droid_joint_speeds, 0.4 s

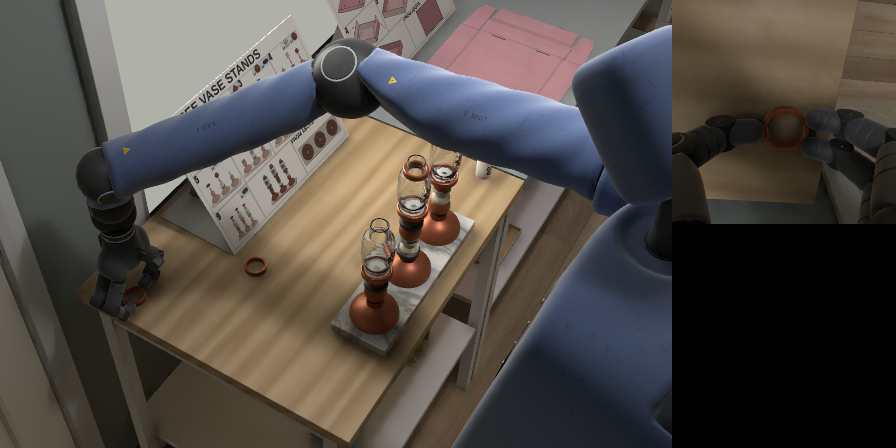R joints 89 -13 -123 51 -63 19 51, 872 233 2, -1 0 -100, -31 95 1, 36, tips 0 -30 158, 15 28 160, -15 27 159. Torso joints 770. Base. Camera -178 660 1399, 50 -45 -74, -66 -75 1

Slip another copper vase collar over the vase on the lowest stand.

[0.18, 0.17, 0.16, 0.37, -0.10, -0.08, 0.12, 0.87, 0.000, 0.003, 0.001, 0.000, 0.000, 0.000, 0.000, -0.003, 0.001, 0.000, 0.000, 0.000, 0.000]
